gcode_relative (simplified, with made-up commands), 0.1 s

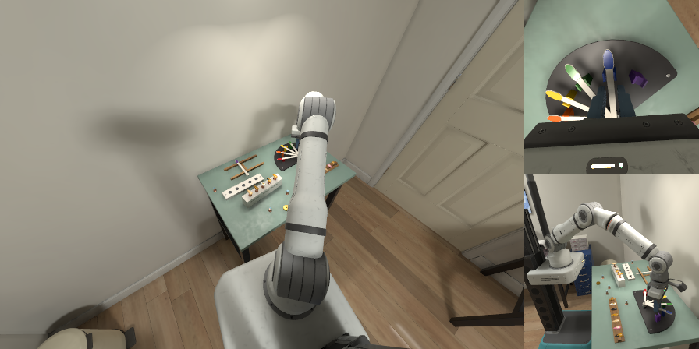R 640 -377 40, 0 0 -100, -51 -86 0, 18. Camera -4 120 706, 60 -25 -76, -39 -92 0

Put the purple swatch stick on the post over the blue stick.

G91 G1 X0.0 Y0.0 Z4.2 A0.0 B0.0 C0.0 S23.8
